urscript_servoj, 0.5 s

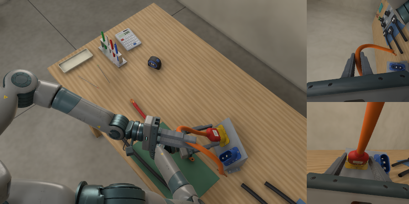R joints 4 30 -32 85 -58 -101 -72, 484 -573 99, 25 -97 -1, -97 -25 -3, 76. L joints 80 -13 -114 94 -78 -21 -93, 333 -444 379, -23 -97 -4, -31 11 -94, 18. Torso joints 937. Camera -50 -336 1288, 52 2 -86, -2 -100 -3
servoj([0.0741, 0.5289, -0.5610, 1.4797, -1.0061, -1.7556, -1.2489]) # right
rq_move(103) # right
servoj([1.4029, -0.2302, -1.9982, 1.6423, -1.3678, -0.3591, -1.6214]) # left
rq_move(219) # left
set_torso([0.937])

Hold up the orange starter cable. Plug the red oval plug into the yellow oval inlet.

servoj([0.0208, 0.4739, -0.4937, 1.6458, -1.1044, -1.7926, -1.4070]) # right
servoj([1.4165, -0.2297, -2.0003, 1.6597, -1.3038, -0.3693, -1.6831]) # left
rq_move(255) # left
